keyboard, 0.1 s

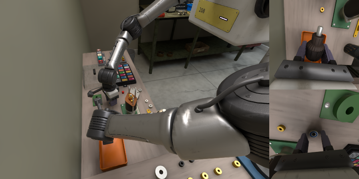R -119 564 499, 1 100 0, -58 0 81, 40. L -91 475 259, -8 91 41, 98 -1 21, 43. Base. Camera 591, 2 69 73, 100 -3 0

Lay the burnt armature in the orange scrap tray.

L> d1 f8 s3 k4 l1 x10
